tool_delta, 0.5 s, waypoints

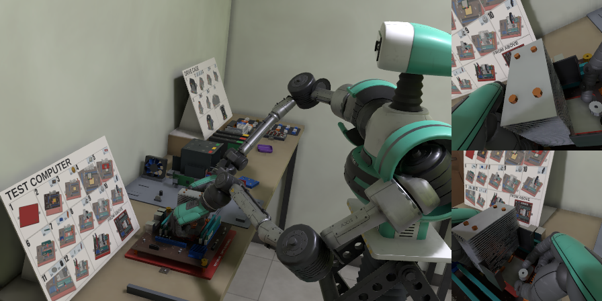R -21 687 1255, -2 76 -65, -100 -2 0, 11, tips 15 28 124, 15 65 125, 6 44 74, -10 40 66, -21 40 59. L -51 701 1154, -3 99 14, 100 3 3, 4, tips 17 -33 107, 18 -60 109, 7 -43 74, -10 -40 66, -21 -39 59. Base. Camera 1565, 3 35 94, 100 -10 0

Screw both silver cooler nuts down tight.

R499500500500500500501t500500500i500499500m500500499r500500500l500500500 L500500501495501531496t503475484i505523484m500500494r500500495l501499496 B500500500
